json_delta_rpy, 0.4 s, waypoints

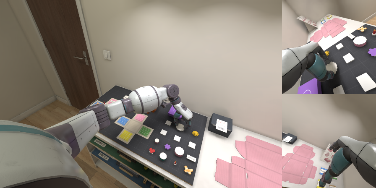R 632 -442 534, 0 0 -100, 100 0 0, 119, tips 21 -14 152, 30 130 154, 6 130 155. L 736 201 49, 0 0 -100, -16 99 0, 20, tips 21 -30 153, 23 -84 155, 9 -56 78. Base. Head 39 37. Camera 141 55 723, 62 51 -60, 63 -77 0

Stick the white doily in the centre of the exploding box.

{"right": {"position": {"x": -0.2, "y": 0.2, "z": -0.1}, "thumb": {"thumb_x": -0.1, "thumb_y": 0.0, "thumb_z": 0.0}}, "left": {"position": {"x": -44.7, "y": 63.8, "z": 10.7}, "rotation": {"roll": -0.1, "pitch": 0.1, "yaw": 0.0}, "grip": 0.04, "thumb": {"thumb_x": 0.9, "thumb_y": -5.9, "thumb_z": -1.1}, "index": {"index_x": 0.8, "index_y": 6.0, "index_z": -1.1}, "middle": {"middle_x": 0.0, "middle_y": 1.0, "middle_z": 2.0}}, "base": {"forward": 0.1, "left": -0.2, "turn_left": 0.0}}
